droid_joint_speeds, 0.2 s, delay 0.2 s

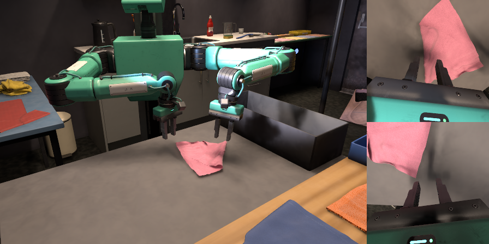R joints 86 11 -88 103 87 -92 51, 475 66 69, -1 1 -100, 65 -76 -1, 34. L joints 95 54 -94 107 94 -82 21, 576 254 97, 6 -11 -99, -54 -84 6, 34. Torso joints 450. Base. Camera 1437 32 534, -91 9 -40, 10 99 -2

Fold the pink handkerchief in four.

[-0.01, -0.15, -0.01, -0.10, -0.02, -0.02, 0.38, 0.69, 0.00, -0.24, -0.02, -0.22, -0.05, -0.09, 0.59, 0.69, 0.001, 0.000, 0.000, 0.00]
